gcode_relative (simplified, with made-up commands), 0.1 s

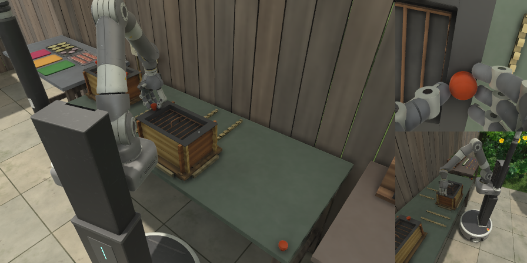R 549 164 239, -1 0 -100, 19 98 0, 29, tips 0 -26 175, 30 22 178, 0 27 178, -30 21 178. Base. Camera -545 -602 1016, 72 35 -59, 41 -91 -4

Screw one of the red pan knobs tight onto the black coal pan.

G91 G1 X0.0 Y0.0 Z0.0 A0.0 B0.0 C0.0 S12.5
M100 (thumb) 0.0 6.7 -2.4
M100 (index) 0.0 -4.2 -0.9
M100 (middle) 0.0 -4.0 -1.0
M100 (ring) 0.0 -4.1 -1.8
